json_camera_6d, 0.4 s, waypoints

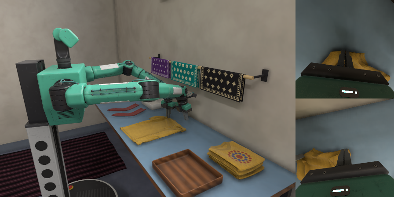R 262 135 1330, 27 87 42, 46 27 -85, 1. L 161 137 1538, 3 95 31, 73 19 -65, 3. Base. Camera 637, -3 -95 -31
{"right": {"position": [0.262, 0.135, 1.330], "rotation": [0.847, -0.420, 0.324, 0.459, 0.273, -0.845], "gripper": 0.001}, "left": {"position": [0.161, 0.137, 1.538], "rotation": [0.680, -0.245, 0.691, 0.732, 0.190, -0.654], "gripper": 0.003}, "base": [0.000, 0.000, 0.000]}

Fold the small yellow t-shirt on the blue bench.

{"right": {"position": [0.252, 0.145, 1.332], "rotation": [0.864, -0.363, 0.350, 0.458, 0.275, -0.846], "gripper": 0.012}, "left": {"position": [0.161, 0.137, 1.539], "rotation": [0.679, -0.245, 0.692, 0.733, 0.190, -0.653], "gripper": 0.001}, "base": [0.000, 0.000, 0.000]}
